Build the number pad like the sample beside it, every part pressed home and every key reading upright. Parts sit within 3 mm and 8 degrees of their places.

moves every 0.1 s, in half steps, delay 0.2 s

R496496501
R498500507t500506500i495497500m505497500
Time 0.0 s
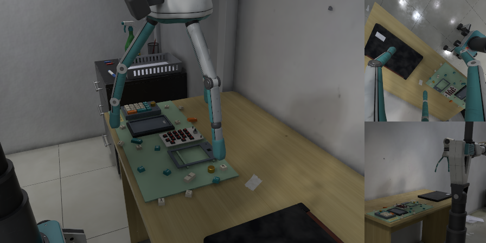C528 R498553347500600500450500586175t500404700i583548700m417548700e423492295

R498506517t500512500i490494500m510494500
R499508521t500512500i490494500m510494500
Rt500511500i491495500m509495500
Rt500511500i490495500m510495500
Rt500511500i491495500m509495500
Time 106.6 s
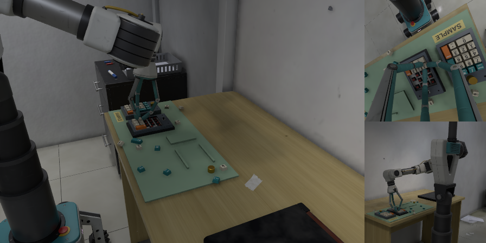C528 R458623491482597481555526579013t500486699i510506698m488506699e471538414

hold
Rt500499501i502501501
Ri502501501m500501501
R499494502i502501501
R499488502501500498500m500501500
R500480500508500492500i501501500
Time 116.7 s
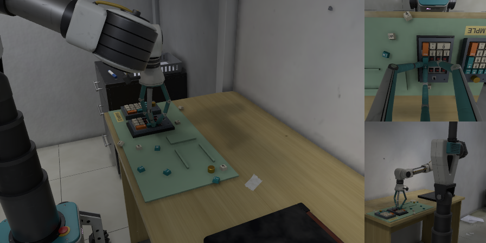C528 R473623480498600501514500599015t500487700i513508700m489506699e472532390

Rt500497500i502501500m498501500
Rt500495500i504502500m496502500
Rt500497500i502501500
hold
hold
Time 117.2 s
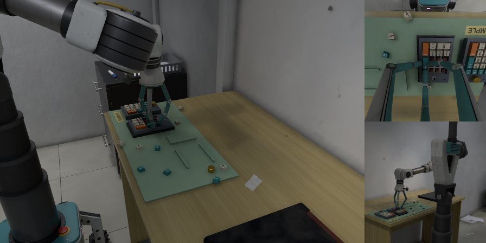C528 R473624480498600500514500599023t500482700i516510700m486508699e472532390

hold
R498494501
R498488501
R498480501
R496476501499502498500t500504499i497498499m502499500
R496478501t500506499i495497499m504498500
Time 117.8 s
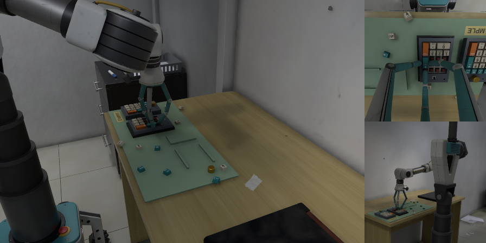C528 R473623480499600501514500599025t500481700i517510700m484509699e472532390

R495482503t500505500i495497500
R497488503499500498500t500504500i496498500m504498500
R497490503t500504500i496498500m504498500
R496494501499500498500t500505500i496497500m504498500
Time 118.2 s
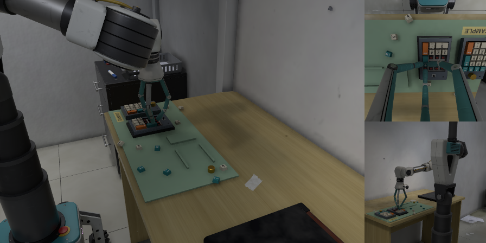C528 R472619480499600500515500599015t500487699i512507699m488507699e472531389

Rt500504500i496497500m504498500
Rt500504500i496497500m504497500
Rt500505500i496498500m504497500
Ri496498500m504497500
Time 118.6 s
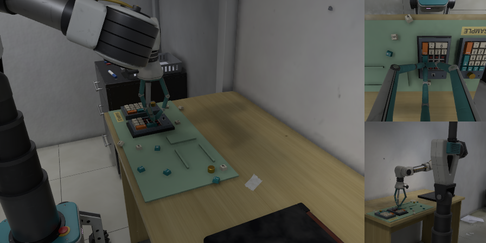C528 R472619480500600500515500599003t500492699i507504699m493504699e472531390

R496498501t500503499i495498498m504498498
R489504497t500505498i493496497m507496497
R482510494500502500500
R482512494t500505498
R489512497
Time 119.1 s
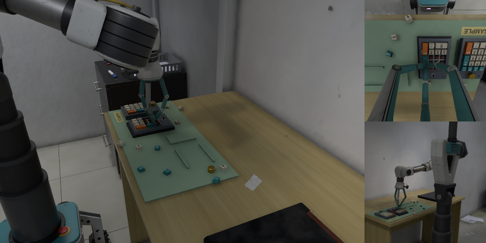C528 R472619480500600500515500599000t500495700i505503700m495503700e472531389

R496512499
R498518501
R498522501
R496530501
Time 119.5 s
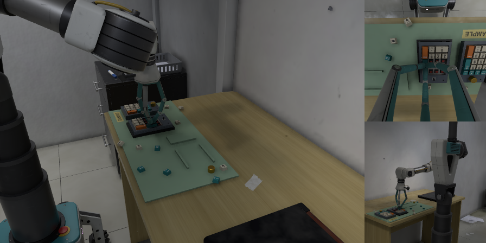C528 R470621479500600500516500599000t500495699i505503700m495503700e471532389

R498538501
R498542501
R498542499
R498542499
